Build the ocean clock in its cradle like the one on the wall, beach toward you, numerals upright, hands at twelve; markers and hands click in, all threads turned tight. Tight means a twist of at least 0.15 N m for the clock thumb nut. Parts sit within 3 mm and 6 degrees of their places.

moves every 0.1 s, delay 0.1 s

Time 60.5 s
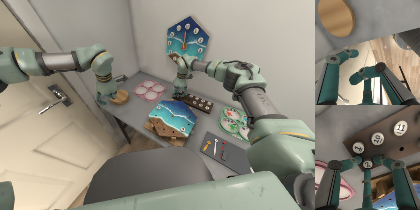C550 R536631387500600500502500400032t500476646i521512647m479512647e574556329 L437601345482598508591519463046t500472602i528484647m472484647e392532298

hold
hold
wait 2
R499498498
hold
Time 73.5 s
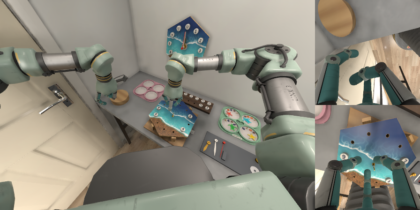C550 R521612346500600500571500430033t500476647i521512647m479512647e587540324 L437602346482598508591519463046t500471602i528484647m472484647e392533299

R590499529500507499500
R589500529500507499500
R585509528500506499500
R578521526500506500500
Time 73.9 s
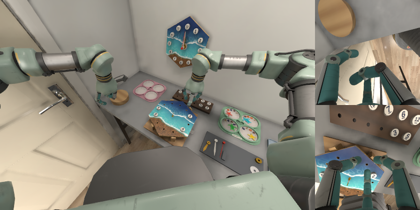C550 R549612356500600500566500425033t500476647i521512647m479512647e605541314 L436602346482598508591519463046t500472602i528484647m472484647e391533299

R557537518500506500500
R534547511500505499500
R515545504
R505535501501502499500
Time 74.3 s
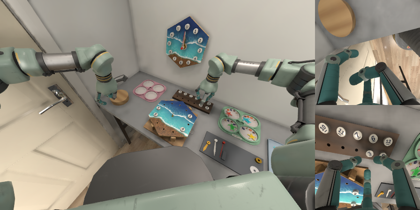C550 R570621363499600499561500421033t500476647i521512647m479512647e612546309 L436601346482598508591519463046t500471602i528484647m472484647e391533299

R500521499
hold
hold
hold
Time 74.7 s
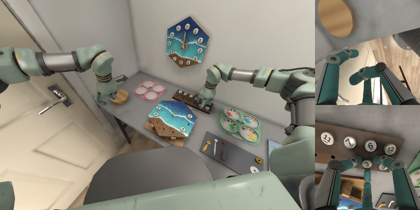C550 R571631363500600500559500419033t500476647i521512647m479512647e612551309 L436602346482598508591519463046t500471602i528484647m472484647e391533299

hold
hold
hold
hold
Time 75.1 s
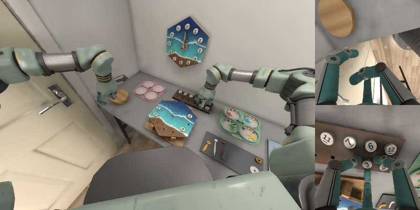C550 R571631364500600500559500419033t500476647i521512647m479512647e612551309 L436602346482598508591519463046t500472602i528484647m472484647e391533299

R498498498
hold
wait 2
R499498499
hold
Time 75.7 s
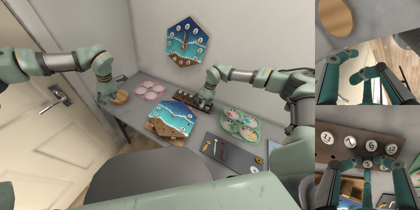C550 R571631363500600500559500420033t500476647i521512647m479512647e612551309 L436602346482598508591519463046t500472602i528484647m472484647e391533299

hold
Rt500505500i495497500m505498500
hold
Rt500505500i495497500m505497500
Rt500505500i495497500m505497500
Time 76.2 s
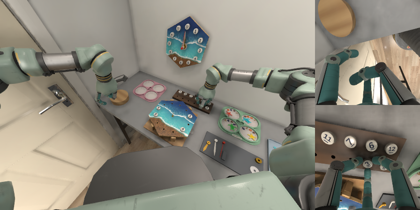C550 R571631363500600500559500419024t500480647i517510647m482511647e612551309 L436602346482598508591519463046t500471602i528484647m472484647e391533299

Rt500505500i495497500m505497500
Rt500505500i499499500m501499500
R500492499500501500500t500504498i494497497m506497497
R499483498500502500500t500507496i489494494m511494494
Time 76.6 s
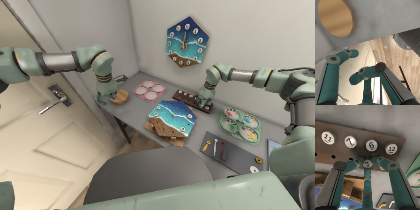C550 R571631364500600500559500419019t500483648i515509648m484509648e612551309 L436602346482598508591519463046t500472602i528484647m472484647e391533299

R498470497500506500500t500510494i484491491m515491491
R495461493500510500500
R485458479500516500500i486492492
R472460463500521500500
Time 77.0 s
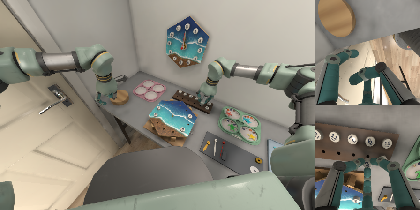C550 R570622362500600500554500416017t500484646i514508647m485508646e612548308 L436602346482598507591519463046t500471602i528484647m472484647e391533299

R459471446500525500500
R451483436500527500500
R447493429499527500500e495500505
R447497428499527500500
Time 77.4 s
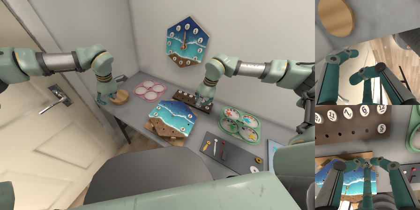C550 R560614350500600501533501406017t500484646i514508647m485508646e615544306 L436601346482598508591519463046t500472602i528484647m472484647e391533299

R450500433499526500500
R456502441499523500500
R467506456500518500500
R479510470500513500500
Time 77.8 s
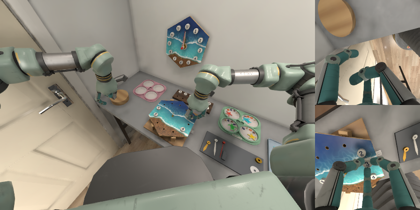C550 R542614327500600500503500400017t500484646i514508647m485508646e611545310 L436601346482598507591519463046t500472602i528484647m472484647e392532299

R489508484
R495505492
R498501497499501501500
hold
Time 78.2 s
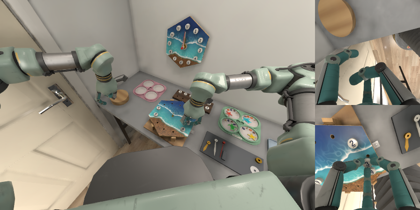C550 R538617321500600500495501400017t500484646i514508647m485508646e607548313 L436601346482598508591519463046t500471602i528484647m472484647e392532299

hold
hold
R505501501
R509503502500499500500
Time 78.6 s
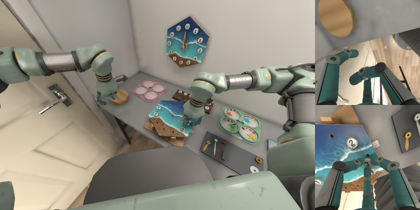C550 R538617321500600500495500400017t500484646i514508647m485508646e607548313 L436601346482598508591519463046t500472602i528484647m472484647e391532299

R509505502
R505505501
R502505500
R500505499
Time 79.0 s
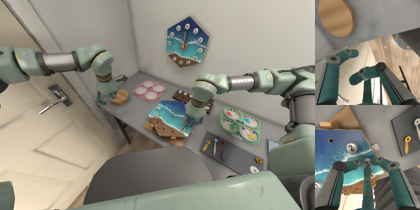C550 R541619322500600499496499400017t500484646i514508647m485508646e609549311 L436601346482598508591519463046t500471602i528484647m472484647e391532299

R499505499
R499504499
Rm514493492
R500500499501500500500
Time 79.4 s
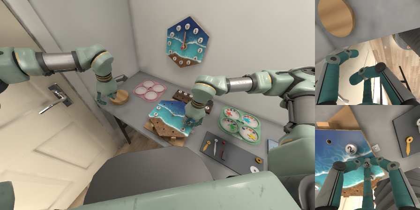C550 R541621322500600499496499400017t500484646i514508647m485508646e609550311 L436601346482598508591519463046t500472602i528484647m472484647e391532299

hold
hold
hold
hold
R499500499t500505498i493496497m507497497
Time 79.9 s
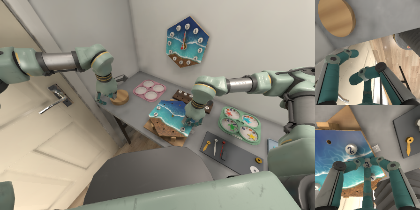C550 R541621322500600500496500400017t500484646i514508647m485508646e609550311 L436601346482598508591519463046t500471602i528484647m472484647e391532299

Rt500499500i499500500m501500500
Rt500498500i501501500m499501500
R500497499t500497500i502501500m498501500
R500491499t500497500i503502500m497502500
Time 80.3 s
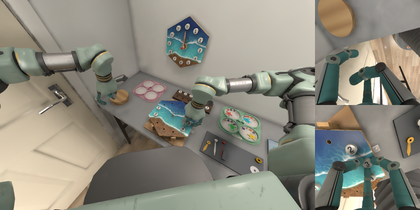C550 R541621322500600500496500400020t500482646i515508647m484509647e609550312 L436601346482598508591519463046t500471602i528484647m472484647e391532299

R503484501t500495500i506504500m495503500
R511481509500499500500
R523484520t500497500
R537490533500498500500i501501500
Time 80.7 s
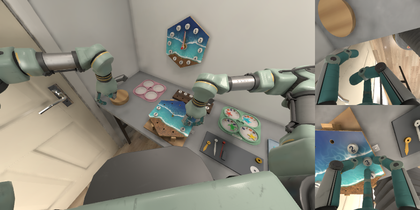C550 R542618323500600500496500400030t500477646i520511647m480511647e610548311 L436601346482598508591519463046t500472602i528484647m472484647e392532299

R549495544500498500500
R558499552500497500500
R564502557
R566506558500497499500e510498489
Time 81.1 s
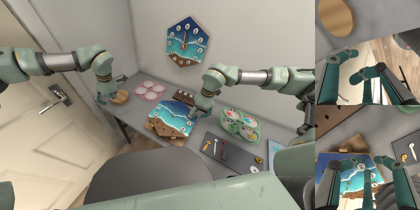C550 R555616336499600500498500400033t500476646i521512647m479512647e617547304 L436601346482598508591519463046t500471602i528484647m472484647e391532299

R563513556501497499500
R550524544501497499500
R535535530
R519536515
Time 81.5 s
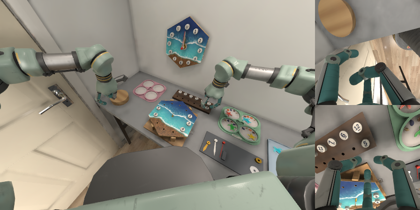C550 R575620353499600500501500400033t500476646i521512647m479512647e620547301 L436602346482598508591519463046t500472602i528484647m472484647e391533299

R508530506
R502518501
R500508499501499500500
R499502499
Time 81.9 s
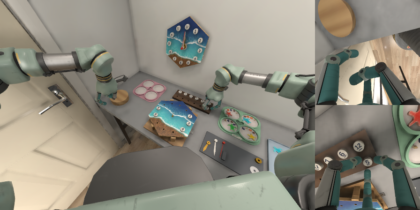C550 R580630357500600500502500400033t500476646i521512647m479512647e619552302 L436602346482598508591519463046t500471602i528484647m472484647e391533299

hold
hold
R499500499t500504500i495497500m504498500
Rt500505500
R499500498t500505500i495497499m505497500
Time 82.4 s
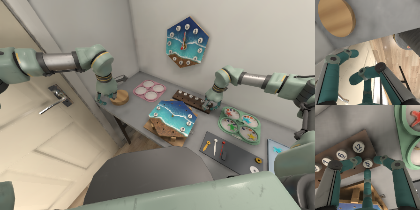C550 R580631358500600500503500400031t500477646i521512647m479512647e619553302 L436602346482598508591519463046t500471602i528484647m472484647e391533299

Rt500505500i494497499m505497500
Rt500505500i495497500m505497500
R499497499t500505500i498499500m502499500
R499491499t500503498i495497497m505497497
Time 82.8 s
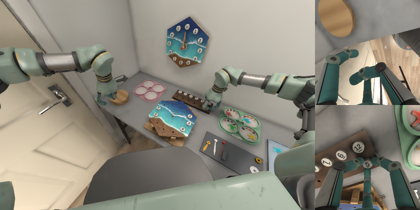C550 R580632358500600500503500400020t500482647i515509647m484509647e619553302 L436602346482598508591519463046t500472602i528484647m472484647e391533299

R499483498t500507496i490494494m511494494
R498471498t500510494i486491491m515491491
R494462495500499500500i487492492m514492492
R482458485500498500500i487493493
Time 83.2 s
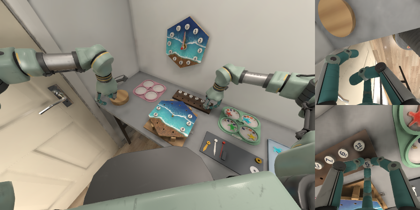C550 R580628357500600500502500400018t500483646i515508646m485508646e619551301 L436602346482598507591519463046t500471602i528484647m472484647e391533299

R467460474500497500500m513493493
R450470461
R439482453500497499500e486491514
R432492448499497499500e480495521
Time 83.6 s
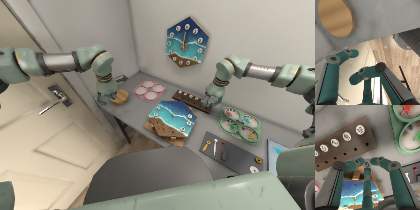C550 R571616351500600501505501400017t500484646i514508646m485508646e620546300 L436602346482598508591519463046t500472602i528484647m472484647e391533299

R430497446499496500500e474497526
R429498445
R429498445500497501500
R429498445500497500500
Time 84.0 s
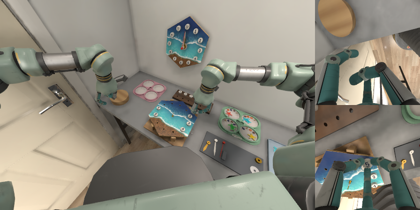C550 R550614336500600500509500400017t500484646i514508646m485508646e613544307 L436601346482598508591519463046t500471602i528484647m472484647e391533299

R431498446500497500500
R436500449499497500500
R445503456499497501500
R459507467
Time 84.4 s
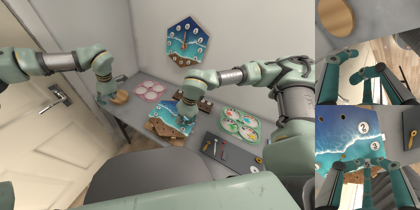C550 R528614319501600501512501401017t500484646i514508646m485508646e597545320 L436601346482598508591519463046t500472602i528484647m472484647e392532299

R474510478
R486508488
hold
hold
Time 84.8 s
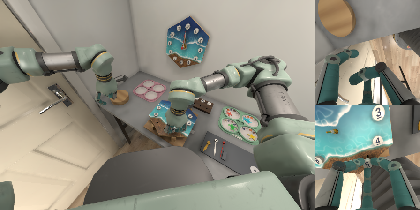C550 R517616311500600500514500401017t500484646i514508646m485508646e585549326 L437601346482598508591519463046t500471602i528484647m472484647e392532299

hold
hold
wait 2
R501499499
R502500499
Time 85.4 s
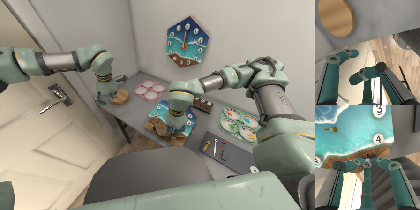C550 R517617310500600500514500401017t500484646i514508646m485508646e584550326 L436601346482598508591519463046t500471602i528484647m472484647e392532299

hold
hold
hold
R503501501
R507502503
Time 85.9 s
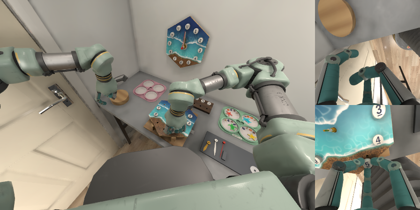C550 R517617310500600500514500401017t500484646i514508646m485508646e585550326 L436601346482598508591519463046t500471602i528484647m472484647e392532299

R507504504500501500500
R505505502
R502505500
R500505499
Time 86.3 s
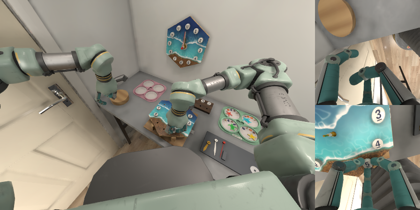C550 R519619312500600500513500401017t500484646i514508646m485508646e587551325 L436601346482598508591519463046t500472602i528484647m472484647e392532299

R500505499
R500504499
R500503499
R500501499
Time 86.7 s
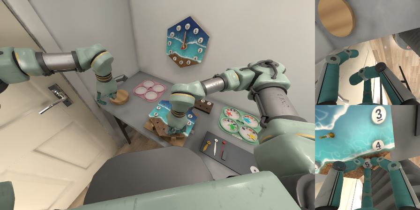C550 R519620312500600500513500401017t500484646i514508646m485508646e587552325 L436601346482598508591519463046t500471602i528484647m472484647e392532299

hold
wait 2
Rt500505498i493496497m507497497
R500500499t500501500i499500500m501500500
R500499499t500498500i501501500m499501500
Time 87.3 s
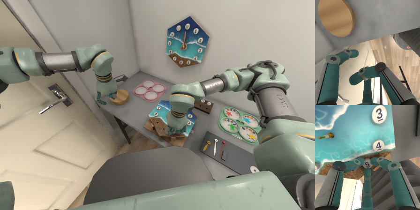C550 R519621312500600500513500401017t500483646i515508646m485508646e587552325 L436601346482598508591519463046t500471602i528484647m472484647e392532299

R500497499t500497500i502501500m498501500
R500490499t500496499i503502499m497501499
R501482500500501500500t500495500i505503500m495502500
R504476509500503500500m496502500
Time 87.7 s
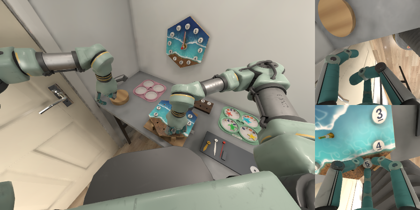C550 R519620312500600500513500401023t500480646i517510646m483510646e587552325 L436601346482598508591519463046t500472602i528484647m472484647e392532299

R509474520501507500500
R516478539501511500500m499501500
R522485554501513499500t500499500
R528492568501516499500
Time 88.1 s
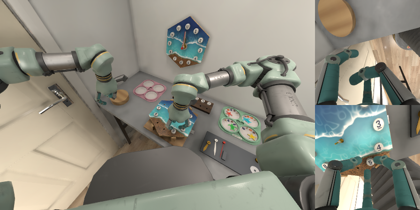C550 R521613317500600500507500400032t500477646i521512647m479512646e591547324 L437601346482598508591519463046t500471602i528484647m472484647e392532299

R531496576501517499500
R533498580501518500500
R533499581501518500500
R533499582502518500500
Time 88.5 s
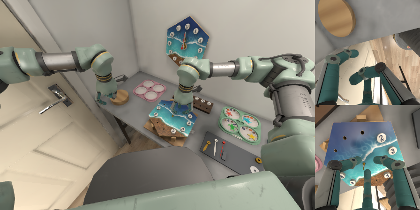C550 R530612340501600500489500401032t500476646i521512647m479512646e597545320 L436601346482598508591519463046t500472602i528484647m472484647e391532299

R533498582502518499500
R533498582502518499500
R532501580502518499500
R530512575503518499500
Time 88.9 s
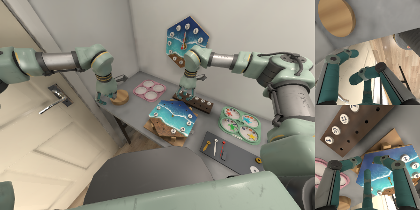C550 R539612363501600500472501404032t500476646i521512647m479512646e594545321 L436601346482598508591519463046t500471602i528484647m472484647e391532299

R526526565503518499500
R518540545502516499500
R510546525502514500500
R503542509502509500500
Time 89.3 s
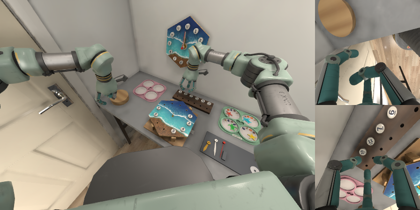C550 R550618388501600502452502412032t500476646i521512647m479512646e585550326 L436601345482598508591519463046t500472602i528484647m472484647e391532298

R500532502
R500519499
hold
R499503498500501500500
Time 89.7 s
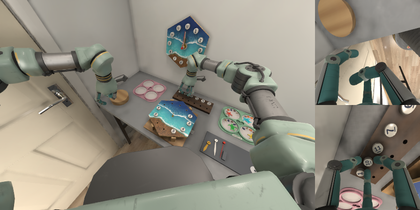C550 R551630391502600503445503416032t500476646i521512647m479512646e582557327 L436601345482598508591519463046t500471602i528484647m472484647e391532298

hold
hold
hold
Rt500504500i496497500m504498500
